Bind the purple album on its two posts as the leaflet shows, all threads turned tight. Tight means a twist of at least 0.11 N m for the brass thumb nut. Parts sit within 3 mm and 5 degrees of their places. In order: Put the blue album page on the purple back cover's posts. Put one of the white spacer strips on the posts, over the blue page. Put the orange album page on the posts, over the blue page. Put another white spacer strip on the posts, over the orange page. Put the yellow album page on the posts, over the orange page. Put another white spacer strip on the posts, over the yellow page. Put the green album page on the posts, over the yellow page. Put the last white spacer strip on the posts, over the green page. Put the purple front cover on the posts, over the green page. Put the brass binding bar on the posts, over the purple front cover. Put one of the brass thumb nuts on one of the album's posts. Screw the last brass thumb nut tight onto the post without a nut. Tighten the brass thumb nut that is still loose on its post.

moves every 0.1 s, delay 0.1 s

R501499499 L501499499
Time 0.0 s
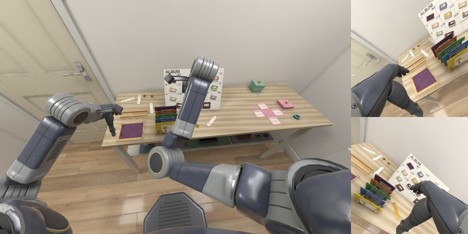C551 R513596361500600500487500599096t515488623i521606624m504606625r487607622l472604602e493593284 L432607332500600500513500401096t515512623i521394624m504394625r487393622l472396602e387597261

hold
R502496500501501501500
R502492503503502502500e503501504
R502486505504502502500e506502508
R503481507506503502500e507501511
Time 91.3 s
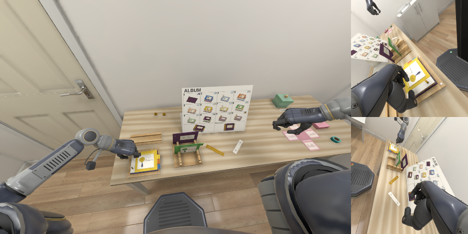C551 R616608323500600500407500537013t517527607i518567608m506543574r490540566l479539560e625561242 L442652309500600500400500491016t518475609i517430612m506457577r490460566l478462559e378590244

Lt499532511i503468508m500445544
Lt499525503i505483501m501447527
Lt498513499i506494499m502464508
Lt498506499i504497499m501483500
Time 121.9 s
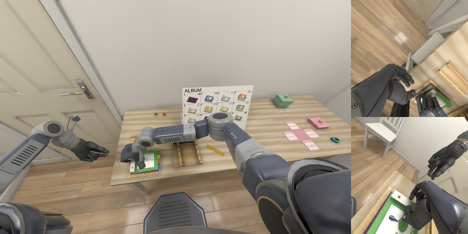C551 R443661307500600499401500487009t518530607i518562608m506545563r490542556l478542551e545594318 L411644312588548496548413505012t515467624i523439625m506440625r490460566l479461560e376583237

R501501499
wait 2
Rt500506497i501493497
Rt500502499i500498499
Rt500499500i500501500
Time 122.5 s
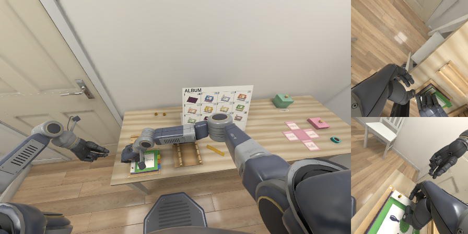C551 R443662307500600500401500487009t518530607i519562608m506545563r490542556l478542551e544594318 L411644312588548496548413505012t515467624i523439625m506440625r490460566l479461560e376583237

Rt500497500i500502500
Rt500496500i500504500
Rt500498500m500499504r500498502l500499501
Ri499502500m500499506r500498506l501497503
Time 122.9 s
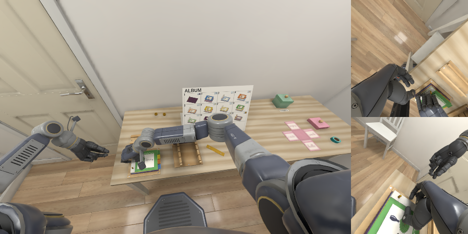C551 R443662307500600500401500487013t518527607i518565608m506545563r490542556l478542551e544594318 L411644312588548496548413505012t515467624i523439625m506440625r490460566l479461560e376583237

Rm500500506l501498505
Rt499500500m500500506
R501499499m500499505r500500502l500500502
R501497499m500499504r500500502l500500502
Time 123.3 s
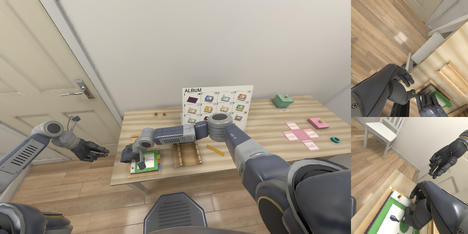C551 R443662307500600500401500487014t518527607i518567608m506544570r490540562l478540555e544594318 L411644312588548496548413505012t515467624i523439625m506440625r490460566l479461560e376583237

R501489499r500500502
R501482500r500500502e501491505
R501478500r500500502l500500502e501489506
R501479499r500500502e501490505
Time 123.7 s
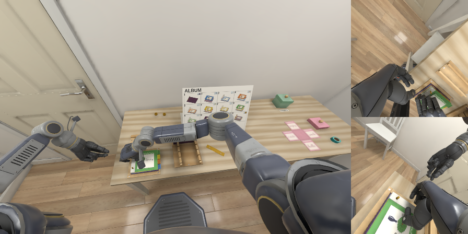C551 R443658307500600500401500487013t517527607i517567608m506543574r490540564l478540557e545592319 L411644312588548496548413505012t515467624i523439625m506440625r490460566l479461560e376583237

R501487499e500494503
Rl501500501e500498501
hold
hold
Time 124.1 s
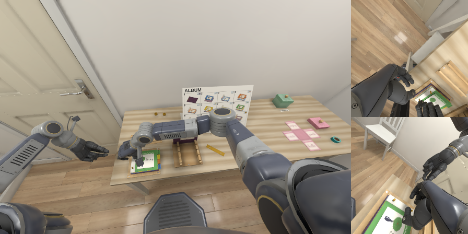C551 R443652307500600500401500487013t517527607i517567608m506543574r490540566l479539559e545589320 L411643312588548496548413505012t515467624i523439625m506440625r490460566l479461560e376583237

hold
hold
hold
R501500498
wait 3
Rt500500501i500501502m500500501
Rt501494509i499509511m499501512
Rt500482517i501524517m498510532
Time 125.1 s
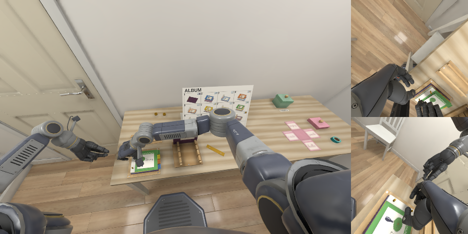C551 R443652307500600500401500487013t517527607i517567609m506543574r490540566l479540559e545589320 L411643312588548496548413505012t515467624i523439625m506440625r490460566l479461560e376582237

Rt499470515i503533512m499539546
Rt500471507i506526504m501559536
Rt499479500i506513499m502544516
Rt498490498i504504499m501525501
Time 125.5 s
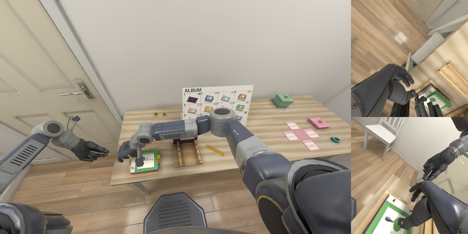C551 R443652307500600500401500487077t517498625i520601625m505579623r490540566l479540559e545589320 L411643312588548496548413505012t515467624i523439625m506440625r490460566l479461560e376582237

Rm500510500
hold
Rm500503500
Re501508496
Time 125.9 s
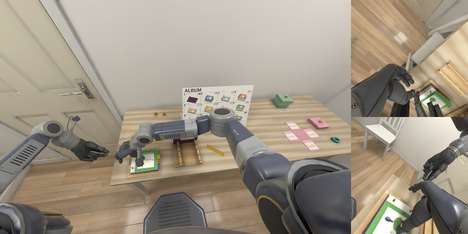C551 R443652307500600500401500487096t515488623i524602626m506606626r490540566l479540559e545589320 L411643312588548496548413505012t515467624i523439625m506440625r490460566l479461560e376582237

Re502518491
Re502523488
Re501520489
hold
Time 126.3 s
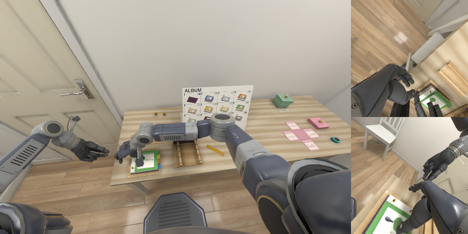C551 R443652307500600499401500487096t515488623i524602626m506606625r490540566l479540559e546596317 L411643312588548496548413505012t515467624i523439625m506440625r490460566l479461560e376583237

hold
hold
hold
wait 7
R516488505495505504500t500510502i500498500m500496500
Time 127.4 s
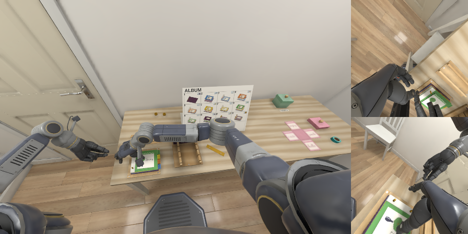C551 R443652307500600500401500487096t515488623i524602626m506606625r490540566l479540559e546598316 L411643312588548496548413505012t515467624i523439625m506440625r490460566l479461560e376582237

R531476510491511507500t500517502i500490500m500488500
R537473512490513508500t500516501m500488500
R537473511490513508500t500511500m500488500
R536474511489513508500t500511500i500493499m500488500e542507483
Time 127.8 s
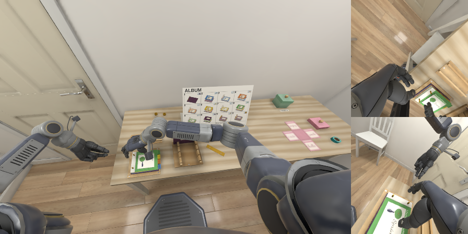C551 R453644310490599490400490501076t515503625i523592626m506596625r490540566l479540559e561602313 L411643312588548496548413505012t515467624i523439625m506440625r490460566l479461560e376582237

R535475511490512507500t500514500i500490500m500488500
R536478511490512507500t500513500i500489500m500488500
R538481511489513507500t500510500i500489500m500488500
R540485512490513507500t500509500i500489500m500488500
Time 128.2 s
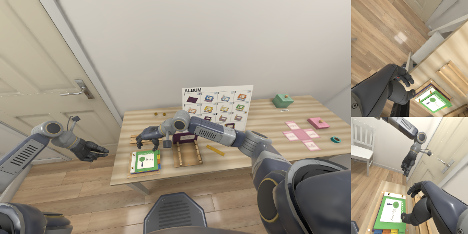C551 R468633315475594478405480523049t515518625i524582626m506581625r490540566l479540559e580606303 L411643312588548496548413505012t515467624i523439625m506440625r490460566l479461560e376583237

R541489512490512507500t500509500i500488500m500488500e529509465
R542494513490512508500t500510500i500487500m500488500e525509463
R543498513490513507500t500501500i500498500m500499500
R543500513490513507500t501506498i500496499m500497499r500500499l500500499
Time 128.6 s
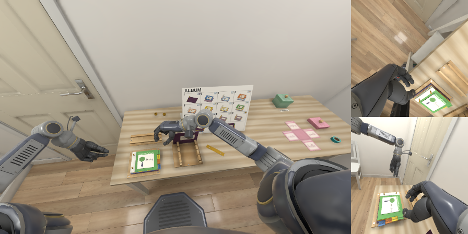C551 R485627321459586470414475545022t515529625i524567626m506566625r490540566l479540559e593611286 L411643312588548496548413505012t515467624i523439625m506440625r490460566l479461560e376583237

R544501513490512507500t500501500m500499500r501500500l500499500
R544502513489512507500t500506498i500494499m500495499r500500499e507506465
R544502513490513508500t501510497i499494498m500495498r500500497l500500498e505504469
R544502512490512507500t500499500i500501500m501500500r500500501l500500501
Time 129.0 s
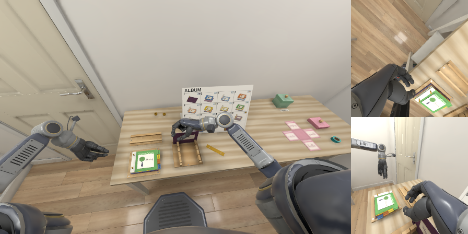C551 R504627327443575467428474565015t515533624i524563625m506563625r490540566l479539559e597615268 L411643313588548496548413505012t515467624i523439625m506440625r490460566l479461560e376582237

R544501512490512507500t500501500i500501500m501500500r500500501l501500500
R543501513490513508500t499495502i501501501m500500501r500500502l501500501
R543501512490513507500t500499500i500501500m499500500e501500484
R543501512490512507500t500505499i500498500m499497500r500500498l500501499e503497488
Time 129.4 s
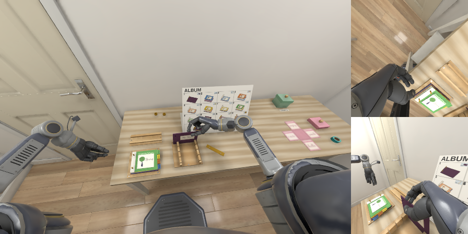C551 R522627333428562469446478581011t515535623i524562625m507561624r490540566l479539559e597617257 L411643313588548496548413505012t515467624i523439625m506440625r490460566l479461560e376582237

R543502512490512507500t500499500i500501500m500501500r499500500l500500501e502498490
R540506511490513507500t500504499i500499500m500499499r500500499l500500499e500500491
R534511508490513508500t501508498i499497499m500497499r500500497l500500498e497502491
R523521505490513508500t501511497i499495499m500495499l501500497e490508489
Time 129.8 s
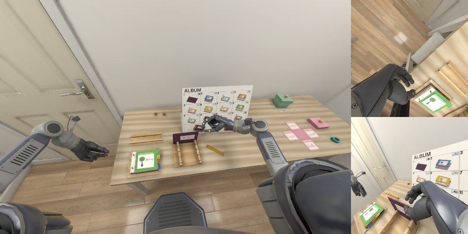C551 R541629339416549476465487593010t515536623i524562625m506561624r490540565l479539559e598617251 L411643313587548496548413505012t515467624i523439625m506440625r490460566l479461560e375583237

R510532501490512507500m500496499r500500497e483512488
R493536498492510506500t499491503i501504502m500503502r500500503l500500503e477515488
R482532496494507504500t499488504i501502502r500501503l500500502
R485518497497504502500i501502501r500501503l500500502
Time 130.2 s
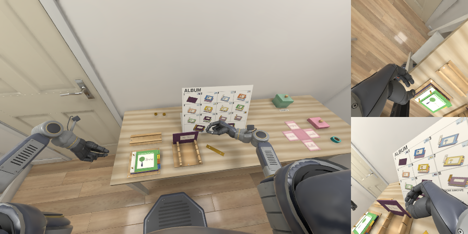C551 R545641341408536486484498599000t516544621i523559624m506557624r490540563l479539557e590622246 L411643313587548496548413505012t515467624i523439625m506440625r490460566l479461560e375583238

R495505499r500500501l500500501
hold
R501500499t500499500
R499500499
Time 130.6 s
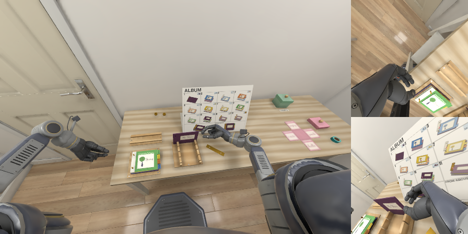C551 R541645341407534488487500599011t515534625i524561625m506560625r490540566l479539559e586624244 L411643313588548496548413505012t515467624i523439625m506440625r490460566l479461560e376582238

R490502498499500499500
R482505498498500499500
R479506497498499500500
R482506497
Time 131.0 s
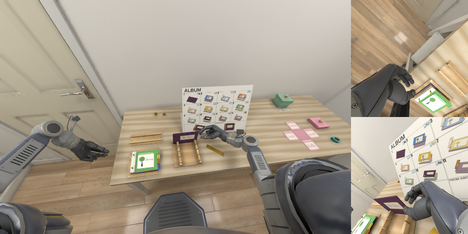C551 R537647340407535487487502599012t515533625i524561625m506560625r490540566l479539559e584625244 L411643313588548496548413505012t515467624i523439625m506440625r490460566l479461560e375582238

R490504498
hold
hold
hold
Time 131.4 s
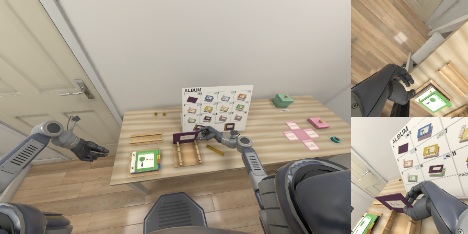C551 R532649340407534486487503599012t515533625i524561625m506560625r490540566l479539559e582626243 L411643313588548496548413505012t515467624i523439625m506440625r490460566l479461560e376582238

Rt500506500i500495500m500495500
hold
Rt500506500i500495500m500495500
Rt500505500i500495500m500495500
Rt500502500i500495500m500499500
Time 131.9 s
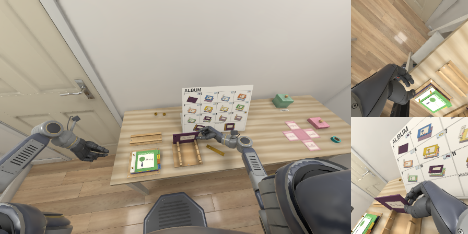C551 R532649340407534486487503599002t515538625i524556625m506556626r490540566l479539559e582626243 L411643313588548496548413505012t515467624i523439625m506440625r490460566l479461560e376582238

Rt500505498i499498499m500498498
Rt501511496i498497498m500496497r500500498l500500498
Rt502517493i498495497m500493496r500500497l501500497
Rt502515494r500500497
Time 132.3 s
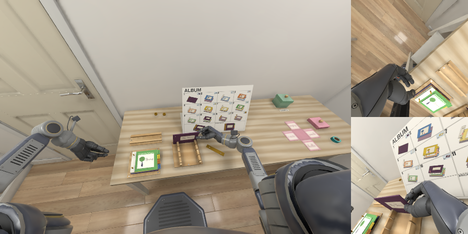C551 R532649340407534486487503599000t515540625i524554626m506555625r490540565l479539559e582626243 L411643313588548496548413505012t515467624i523439625m506440625r490460566l479461560e376582238

R500489499i499493498r500500497l501501497
R500470499i499493497r500500497e512494498
R500457499m499493497r500500497l500500498e518490499
R500451498499500500500t501514495r500500497l500500498
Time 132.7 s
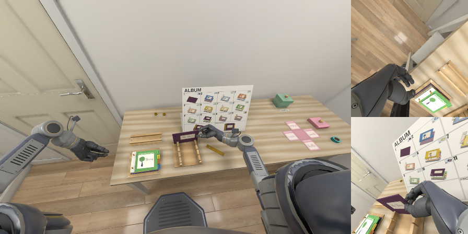C551 R532642340407535486487503599000t515541624i524554625m507555625r490540561l479540555e585625243 L411643313588548496548413505012t515467624i523439625m506440625r490460566l479461560e376582237

R494458496494501499500
R485474493488501499500r500501497l500501498
R479488491484501498500
R477497490483501498500
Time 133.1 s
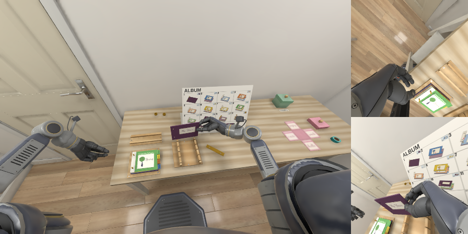C551 R528626338408535484487513598000t515541624i524554625m506555625r490540558l479540553e593620245 L411643313588548496548413505012t515467624i523439625m506440625r490460566l479461560e376583238

R477502490483501498500r499501499l500501499
R478503490483501498500e513491518
R478503489482501497500
R478504489482501497500r500502499
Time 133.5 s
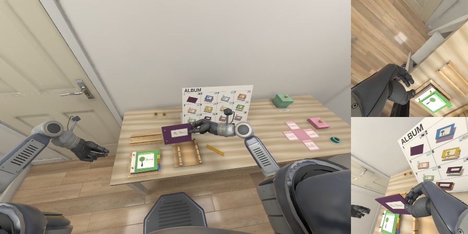C551 R518626333409533476490538592000t515541624i524554625m506555625r490542556l478541551e599616251 L411643313588548496548413505012t515467624i523439625m506440625r490460566l479461560e376583238

R478503490483501498500
R477503490483501497500
R477504490482501497500
R478504490482501497500
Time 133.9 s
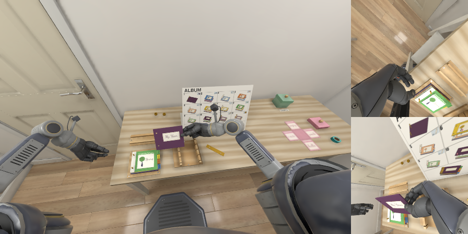C551 R508627329410530468493562578000t515541624i524554625m506554625r490543556l478542551e601614262 L411643313588548496548413505012t515467624i523439625m506440625r490460566l479461560e376582238

R479505490483501497500
R480507489483501498500
R481508489483501498500e493497523
R481509490483501497500
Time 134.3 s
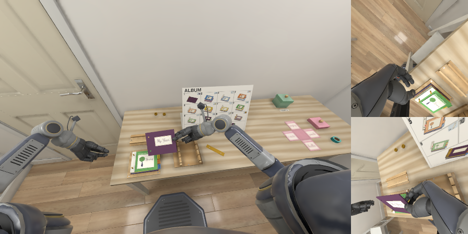C551 R498630324411525462497581558000t515541624i524554625m506554625r490543556l478542551e598613272 L411643312588548496548413505012t515467624i523439625m506440625r490460566l479461560e376582237

R482510490482501497500
R482512490482501497500
R483512490483501497500
R483512489483501498500
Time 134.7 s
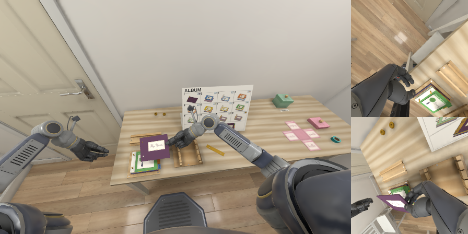C551 R489634320411518457503594534000t515540624i524554625m506554625r490543556l478542551e594612282 L411643312588548496548413505012t515467624i523439625m506440625r490460566l479461560e376582237

R482514489483501498500
R479517490484501498500
R479519491488500498500e483502513
R481521493493500498500
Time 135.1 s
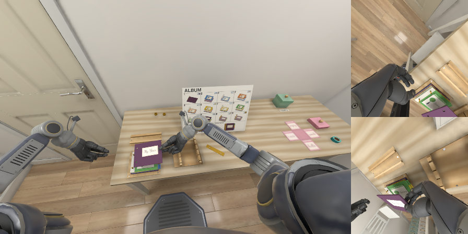C551 R480641315411510455507599508000t515540624i524554625m506554625r490543556l478542551e586614288 L411643312588548496548413505012t515467624i523439625m506440625r490460566l479461560e376582237

R487516496497501499500
R495507498
R500501499
hold
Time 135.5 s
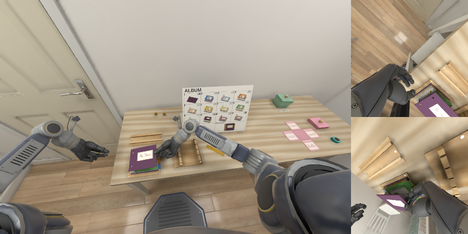C551 R474647313411508455509600501000t515540624i524554625m506554625r490543556l478542551e582616290 L411644312588548496548413505012t515467624i523439625m506440625r490460566l479461560e376583237

hold
hold
hold
R501499500
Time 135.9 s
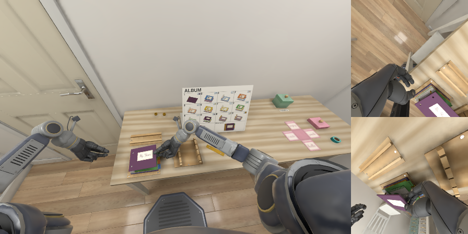C551 R474648313411508455509600501000t515540624i524554625m506554625r490543556l478542551e582616290 L411643312588548496548413505012t515467624i523439625m506440625r490460566l479461560e376583237

hold
hold
hold
R501503499498499502500
R501507499497499504500
